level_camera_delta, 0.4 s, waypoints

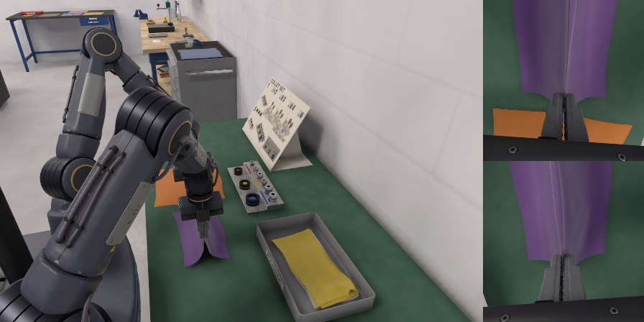R -108 647 698, 0 100 0, 96 0 26, 2. L -158 650 881, 0 100 0, -97 0 -26, 2. Base. Camera 1596, 0 51 86, 100 0 0

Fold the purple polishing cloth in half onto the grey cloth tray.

R505444493500499500498 L504444494500499500498
